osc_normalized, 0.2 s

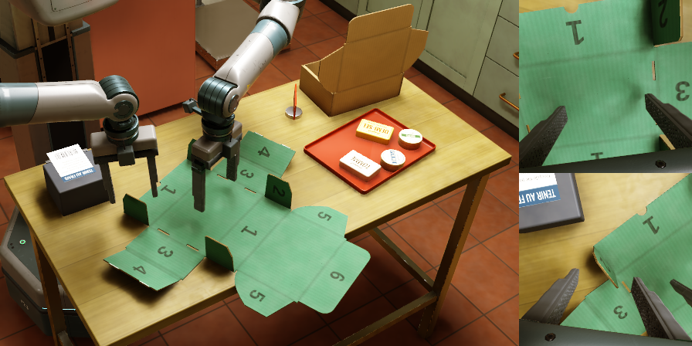R 532 -189 95, 0 8 -100, 54 84 7, 79. L 603 -11 45, 0 0 -100, -22 98 0, 117. Base. Camera 1473 -833 1148, -50 56 -66, 71 70 6

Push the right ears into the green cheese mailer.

[-0.003, 0.009, -0.019, -0.013, 0.009, -0.229, -0.32, 0.003, 0.003, -0.084, 0.005, 0.003, -0.001, -0.83, 0.000, 0.000, 0.000]
